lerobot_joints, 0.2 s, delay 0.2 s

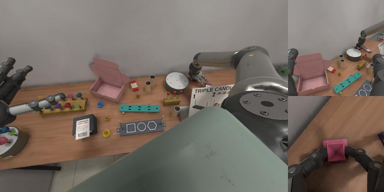R joints 62 66 -103 60 -42 -23 -112, 479 -734 810, 13 -52 -85, -95 -31 4, 28, tips 0 -23 145, 23 91 139, 0 23 147, -23 91 139. L joints 7 48 16 144 -54 11 166, 432 105 1291, 42 -91 -8, -91 -41 -9, 126, tips 0 76 145, 23 -101 130, 0 -74 147, -23 -101 130. Torso joints 824. Base. Head -30 56. Camera 115 -36 1538, 48 -27 -83, -50 -87 0
{"right_j1.pos": 62.4, "right_j2.pos": 65.9, "right_j3.pos": -102.6, "right_j4.pos": 60.3, "right_j5.pos": -42.2, "right_j6.pos": -23.3, "right_j7.pos": -111.6, "right_grip.pos": 22, "right_thumb_x.pos": 0.0, "right_thumb_y.pos": -23.1, "right_thumb_z.pos": 144.9, "right_index_x.pos": 23.0, "right_index_y.pos": 90.8, "right_index_z.pos": 138.8, "right_middle_x.pos": 0.0, "right_middle_y.pos": 22.6, "right_middle_z.pos": 147.3, "right_ring_x.pos": -23.0, "right_ring_y.pos": 90.8, "right_ring_z.pos": 138.8, "left_j1.pos": 7.1, "left_j2.pos": 47.7, "left_j3.pos": 16.4, "left_j4.pos": 144.0, "left_j5.pos": -53.6, "left_j6.pos": 11.0, "left_j7.pos": 166.3, "left_grip.pos": 100, "left_thumb_x.pos": 0.0, "left_thumb_y.pos": 75.5, "left_thumb_z.pos": 145.0, "left_index_x.pos": 23.0, "left_index_y.pos": -101.3, "left_index_z.pos": 130.4, "left_middle_x.pos": 0.0, "left_middle_y.pos": -74.1, "left_middle_z.pos": 146.5, "left_ring_x.pos": -23.0, "left_ring_y.pos": -101.3, "left_ring_z.pos": 130.4, "t1.pos": 823.6, "forward.pos": 0.0, "left.pos": 0.0, "turn_left.pos": 0.0, "pan.pos": -29.8, "tilt.pos": 56.4}

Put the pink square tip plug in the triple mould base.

{"right_j1.pos": 66.9, "right_j2.pos": 70.7, "right_j3.pos": -100.9, "right_j4.pos": 66.8, "right_j5.pos": -47.4, "right_j6.pos": -25.8, "right_j7.pos": -112.0, "right_grip.pos": 11, "right_thumb_x.pos": 0.0, "right_thumb_y.pos": -10.9, "right_thumb_z.pos": 141.0, "right_index_x.pos": 23.0, "right_index_y.pos": 87.5, "right_index_z.pos": 140.7, "right_middle_x.pos": 0.0, "right_middle_y.pos": -0.2, "right_middle_z.pos": 139.1, "right_ring_x.pos": -23.0, "right_ring_y.pos": 87.5, "right_ring_z.pos": 140.7, "left_j1.pos": 7.0, "left_j2.pos": 47.7, "left_j3.pos": 16.6, "left_j4.pos": 144.1, "left_j5.pos": -53.6, "left_j6.pos": 11.0, "left_j7.pos": 166.3, "left_grip.pos": 100, "left_thumb_x.pos": 0.0, "left_thumb_y.pos": 75.8, "left_thumb_z.pos": 144.9, "left_index_x.pos": 23.0, "left_index_y.pos": -103.0, "left_index_z.pos": 128.7, "left_middle_x.pos": 0.0, "left_middle_y.pos": -74.1, "left_middle_z.pos": 146.5, "left_ring_x.pos": -23.0, "left_ring_y.pos": -103.0, "left_ring_z.pos": 128.7, "t1.pos": 823.6, "forward.pos": 0.0, "left.pos": 0.0, "turn_left.pos": 0.0, "pan.pos": -29.8, "tilt.pos": 56.4}
